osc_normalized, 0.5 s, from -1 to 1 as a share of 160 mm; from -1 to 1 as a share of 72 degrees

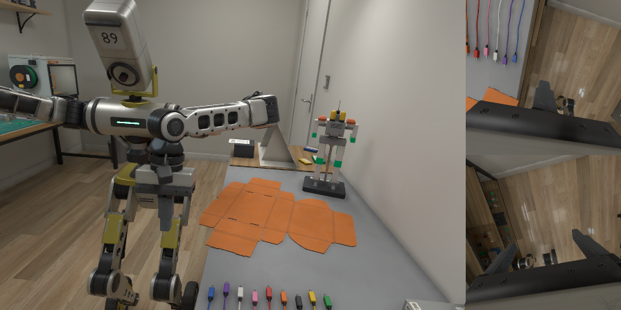R 543 -180 161, 12 -1 -99, 0 -100 0, 110. L 486 227 162, 12 0 -99, 0 -100 0, 0. Base. Camera 959 367 488, -95 -2 -33, -4 100 6

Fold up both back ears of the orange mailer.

[0.005, 0.001, 0.000, 0.000, 0.000, 0.000, -1.00, 0.001, 0.005, -0.003, 0.000, 0.000, 0.000, 1.00, 0.005, 0.001, 0.163]
